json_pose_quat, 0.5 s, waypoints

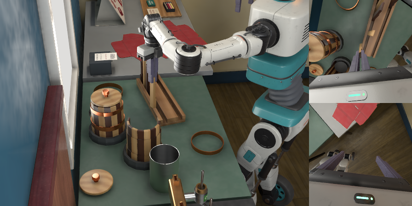R 381 -318 321, 0 0 -100, 0 -100 0, 128. L 417 390 208, 1 0 -100, -18 -98 0, 7. Base. Camera -516 1555 1130, 51 -64 -57, -78 -62 0
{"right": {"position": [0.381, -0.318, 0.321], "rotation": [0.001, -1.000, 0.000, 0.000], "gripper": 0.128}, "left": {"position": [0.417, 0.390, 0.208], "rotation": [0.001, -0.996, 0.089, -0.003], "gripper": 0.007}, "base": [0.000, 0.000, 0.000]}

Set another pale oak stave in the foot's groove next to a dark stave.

{"left": {"position": [0.380, 0.486, 0.209], "rotation": [0.001, -0.945, -0.328, -0.001], "gripper": 0.000}}
